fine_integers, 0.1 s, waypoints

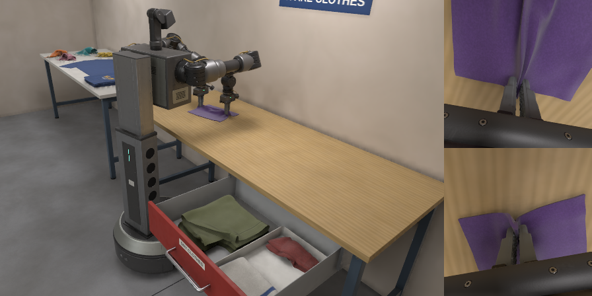R 515 -143 210, 0 0 -100, -100 0 0, 7. L 510 80 211, 0 0 -100, -100 -1 0, 7. Base. Camera -1178 -1366 968, 72 53 -44, 61 -79 4
51494,-14256,20964,22224,-22133,-16,652,50952,7962,21132,-22240,22103,7,724,0,0,0

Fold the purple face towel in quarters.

51656,-14261,25504,22290,-22205,-72,513,51039,8120,25717,-22309,22163,-18,596,70,0,-1
